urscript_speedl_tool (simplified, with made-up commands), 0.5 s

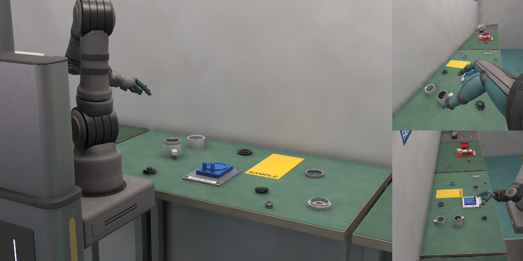R -182 359 1740, 32 58 75, 90 7 -44, 49, tips 13 -3 104, 13 82 105, 5 36 62. Base. Camera 598, 0 27 96, 100 0 0

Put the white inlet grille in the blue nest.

speedl(in_tool([0.021, 0.225, 0.066, -0.05, -0.15, 0.04]), a=5)
rq_move(99)
set_thumb([0.000, 0.000, 0.000])
set_index([0.000, 0.000, 0.000])
set_middle([0.000, 0.000, 0.000])
set_base([0.000, 0.000, 0.000])
